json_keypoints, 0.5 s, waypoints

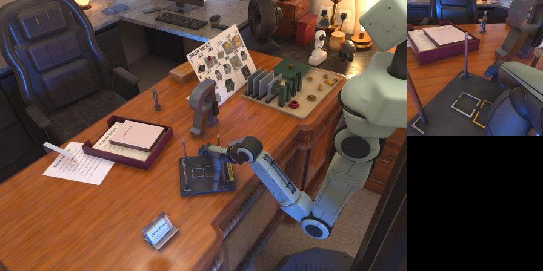R 551 -128 41, 43 26 -86, 49 -87 -2, 115, tips 20 -44 125, 27 155 126, 5 156 127, -14 155 123. Base. Camera 267 708 983, 24 -72 -65, -97 -25 -8
{"arm": {"points": [499.2, -158.9, 145.1, 518.2, -68.9, 42.5, 584.1, -186.9, 40.3], "thumb": [20.4, -44.3, 125.3], "index": [27.2, 155.3, 125.8], "middle": [5.2, 155.7, 126.9], "ring": [-14.1, 154.9, 123.4]}, "base": [0.0, 0.0, 0.000]}

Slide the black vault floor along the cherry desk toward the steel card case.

{"arm": {"points": [482.6, -160.6, 144.6, 511.5, -71.6, 43.5, 570.3, -193.4, 43.6], "thumb": [16.4, -52.3, 117.3], "middle": [5.4, 156.1, 126.9], "ring": [-22.1, 158.9, 120.4]}}
